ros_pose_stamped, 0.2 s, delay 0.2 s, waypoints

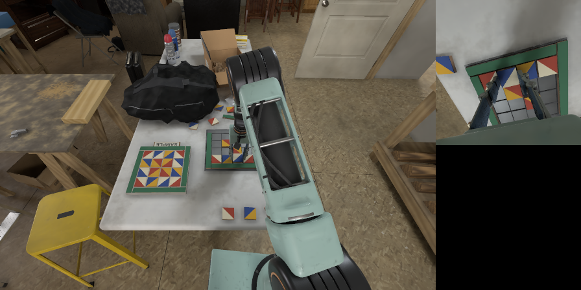R 564 95 48, 0 -1 -100, -10 100 -1, 47. Base. Camera -3 142 799, 64 6 -77, 9 -100 0
pose: {position: {x: 0.5640, y: 0.0953, z: 0.0484}, orientation: {x: 0.048, y: -0.999, z: 0.003, w: 0.000}}
gripper: {position: 0.0472}
base: {forward: 0.0000, left: 0.0000, turn_left: 0.000}

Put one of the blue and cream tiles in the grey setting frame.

pose: {position: {x: 0.5640, y: 0.0953, z: 0.0424}, orientation: {x: 0.053, y: -0.999, z: 0.000, w: -0.001}}
gripper: {position: 0.0444}
base: {forward: -0.0004, left: 0.0003, turn_left: 0.000}
